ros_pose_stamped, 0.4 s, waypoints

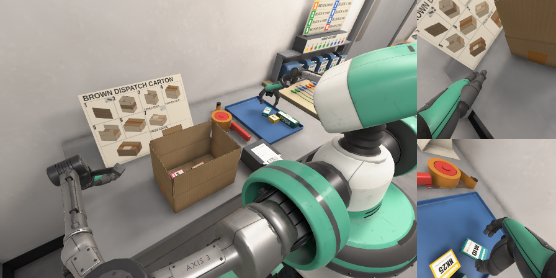R 623 -426 71, -6 -2 -100, 91 41 -6, 59, tips 15 10 124, 23 83 125, 7 84 125, -10 40 66, -21 39 59. L 461 499 83, -21 10 -97, -90 37 23, 30, tips 55 -104 74, 27 -144 97, 5 -153 102, -17 -145 97, -39 -123 85. Base. Camera -10 469 692, 59 -46 -66, -56 -82 7
right_pose: {position: {x: 0.6229, y: -0.4261, z: 0.0715}, orientation: {x: -0.543, y: -0.839, z: 0.026, w: 0.017}}
right_gripper: {position: 0.0587}
right_thumb: {thumb_x: 0.0149, thumb_y: 0.0100, thumb_z: 0.1240}
right_index: {index_x: 0.0235, index_y: 0.0831, index_z: 0.1251}
right_middle: {middle_x: 0.0065, middle_y: 0.0842, middle_z: 0.1253}
right_ring: {ring_x: -0.0095, ring_y: 0.0400, ring_z: 0.0662}
right_little: {little_x: -0.0214, little_y: 0.0387, little_z: 0.0594}
left_pose: {position: {x: 0.4611, y: 0.4987, z: 0.0828}, orientation: {x: 0.551, y: -0.826, z: -0.102, w: 0.060}}
left_gripper: {position: 0.0298}
left_thumb: {thumb_x: 0.0552, thumb_y: -0.1037, thumb_z: 0.0743}
left_index: {index_x: 0.0268, index_y: -0.1437, index_z: 0.0965}
left_middle: {middle_x: 0.0045, middle_y: -0.1533, middle_z: 0.1023}
left_ring: {ring_x: -0.0174, ring_y: -0.1451, ring_z: 0.0971}
left_little: {little_x: -0.0395, little_y: -0.1230, little_z: 0.0849}
base: {forward: 0.0000, left: 0.0000, turn_left: 0.000}

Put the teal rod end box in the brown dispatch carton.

right_pose: {position: {x: 0.6192, y: -0.4274, z: 0.0227}, orientation: {x: -0.524, y: -0.852, z: 0.002, w: 0.002}}
right_gripper: {position: 0.0462}
right_thumb: {thumb_x: 0.0152, thumb_y: 0.0164, thumb_z: 0.1241}
right_index: {index_x: 0.0235, index_y: 0.0789, index_z: 0.1251}
right_middle: {middle_x: 0.0065, middle_y: 0.0805, middle_z: 0.1248}
right_ring: {ring_x: -0.0096, ring_y: 0.0404, ring_z: 0.0660}
right_little: {little_x: -0.0210, little_y: 0.0389, little_z: 0.0591}
left_pose: {position: {x: 0.4610, y: 0.4986, z: 0.0828}, orientation: {x: 0.551, y: -0.826, z: -0.102, w: 0.060}}
left_thumb: {thumb_x: 0.0549, thumb_y: -0.1035, thumb_z: 0.0748}
left_index: {index_x: 0.0268, index_y: -0.1428, index_z: 0.0974}
left_ring: {ring_x: -0.0174, ring_y: -0.1455, ring_z: 0.0968}
left_little: {little_x: -0.0399, little_y: -0.1228, little_z: 0.0853}
base: {forward: 0.0001, left: -0.0002, turn_left: 0.000}
